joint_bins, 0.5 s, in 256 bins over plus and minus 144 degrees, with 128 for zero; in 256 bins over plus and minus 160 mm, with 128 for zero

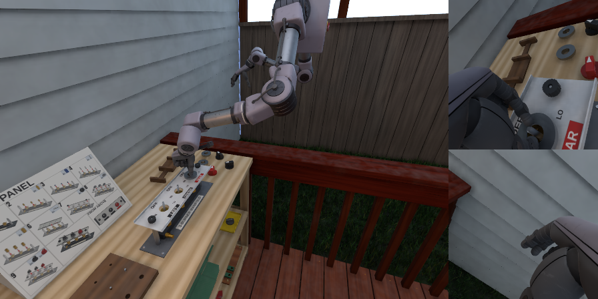R joints -13 21 129 14 -78 13, 399 -330 286, 0 0 -100, 100 0 0, 96, tips 15 -12 123, 26 105 124, 5 106 125, -16 106 122, -40 102 103. L joints -14 50 86 83 -50 -60, 362 499 138, 0 0 -100, -76 64 0, 5, tips 16 -31 123, 22 -59 124, 5 -43 72, -11 -40 64, -27 -38 58. Torso joints 692. Base. Camera -87 1185 686, 33 -80 -49, -93 -36 -4

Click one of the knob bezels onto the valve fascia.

128 128 128 128 128 128 255 128 128 128 128 128 128 128 128 128 128 128 128 128 128 128 129 127 127 128 128 127 36 127 136 130 129 118 131 128 128 131 128 128 131 128 128 130 128 128 128 128
